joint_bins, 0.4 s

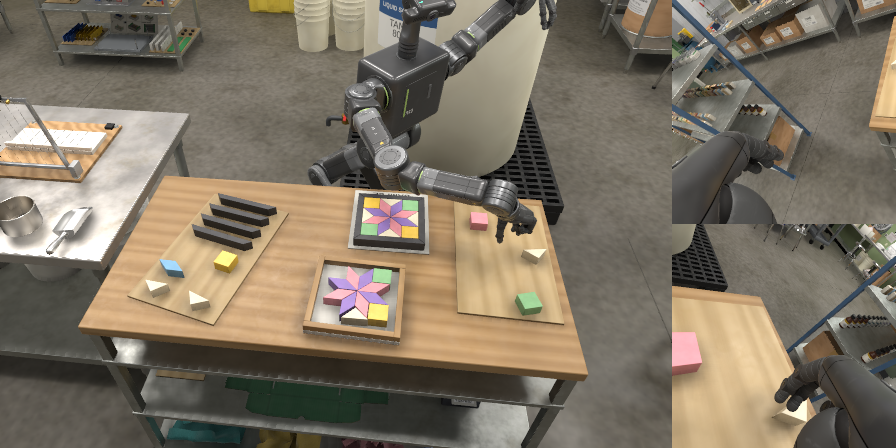R joints 90 31 -70 47 109 -85 -66, 616 -221 105, 0 1 -100, 15 99 1, 47, tips 14 16 124, 24 78 126, 6 78 125, -10 41 66, -22 39 59. L joints 163 62 -86 107 115 -115 51, 259 282 454, 1 1 -100, -100 0 -1, 96, tips 15 12 123, 21 -106 124, 4 -106 125, -13 -107 122, -28 -104 102. Torso joints 241. Base. Camera 1052 -1245 1100, -54 48 -69, 67 74 -1

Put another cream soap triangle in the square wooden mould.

127 133 129 135 129 129 130 127 128 128 128 128 128 128 128 128 128 128 128 128 128 128 128 130 126 129 129 131 127 132 255 128 128 128 128 128 128 128 128 128 128 128 128 128 128 128 128 176 173 128
